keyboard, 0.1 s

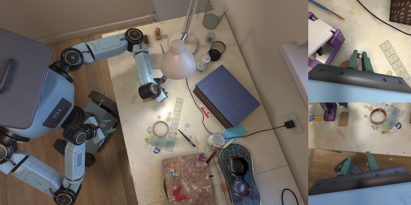R -212 969 153, 49 82 30, 52 0 -85, 39. L 59 1070 365, 42 86 28, 55 0 -83, 14. Camera 1099, 0 96 27, 100 0 0

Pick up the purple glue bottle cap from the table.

L> a6 r11 s7 e2 x14
